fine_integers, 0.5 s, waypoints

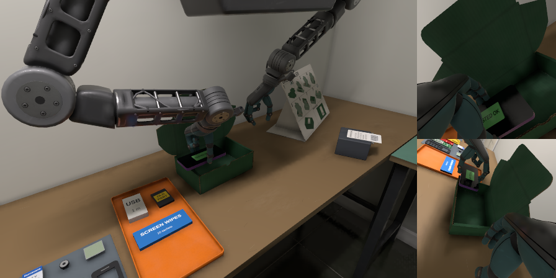R 165 -197 157, -8 -16 -98, 43 88 -18, 42, tips 14 18 124, 23 75 125, 7 75 125, -10 40 66. L 124 93 124, 0 -1 -100, -100 -8 0, 67, tips 14 -5 124, 24 -86 126, 6 -87 125, -10 -43 56. Base. Camera -444 401 513, 76 -45 -46, -53 -85 -4
16534,-19724,15693,-6981,-30053,2711,4197,1439,1836,12398,2349,7531,12545,654,7536,12514,-995,4026,6568,12414,9257,12429,23006,-21316,30,6656,1441,-485,12427,2398,-8567,12550,649,-8716,12514,-1008,-4296,5575,0,0,0

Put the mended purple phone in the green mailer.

16515,-19747,15717,-6980,-30050,2696,4223,1451,1810,12399,2394,7556,12544,651,7543,12510,-997,4076,6543,17270,1338,11016,23023,-21304,71,5165,1574,-1842,12409,2199,-7468,12450,639,-8449,12473,-1006,-4299,5567,-4,-9,-1
